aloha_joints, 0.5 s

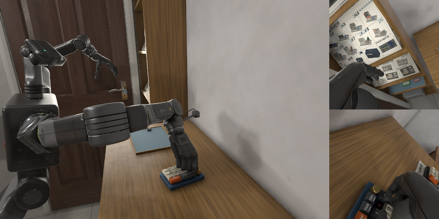R joints 130 59 -127 100 78 -100 129, 480 -440 31, 1 7 -100, -9 -99 -7, 8, tips 17 30 106, 18 64 108, 6 43 74, -10 40 65, -22 39 59. L joints 5 128 43 110 115 -77 42, 406 274 310, 0 0 -100, -100 0 0, 96, tips 15 12 123, 21 -106 124, 4 -106 125, -13 -107 122, -28 -104 102. Torso joints 191. Base. Camera 118 -959 451, 46 84 -29, 87 -49 -5
[0.091, 2.226, 0.746, 1.912, 2.010, -1.350, 0.738, 1.00, 0.015, 0.012, 0.123, 0.021, -0.106, 0.124, 0.004, -0.106, 0.125, -0.013, -0.107, 0.122, -0.028, -0.104, 0.102, 2.275, 1.038, -2.217, 1.740, 1.365, -1.739, 2.253, 0.08, 0.017, 0.030, 0.106, 0.018, 0.064, 0.108, 0.006, 0.043, 0.074, -0.010, 0.040, 0.065, -0.022, 0.039, 0.059, 0.191, 0.000, 0.000, 0.000]

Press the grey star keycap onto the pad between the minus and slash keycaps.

[0.090, 2.226, 0.745, 1.912, 2.009, -1.350, 0.737, 1.00, 0.015, 0.012, 0.123, 0.021, -0.106, 0.124, 0.004, -0.106, 0.125, -0.013, -0.107, 0.122, -0.028, -0.104, 0.102, 2.275, 0.887, -2.128, 1.800, 1.443, -1.786, 2.290, 0.09, 0.017, 0.030, 0.107, 0.017, 0.064, 0.108, 0.006, 0.043, 0.073, -0.010, 0.040, 0.066, -0.021, 0.039, 0.059, 0.191, 0.000, 0.000, 0.000]
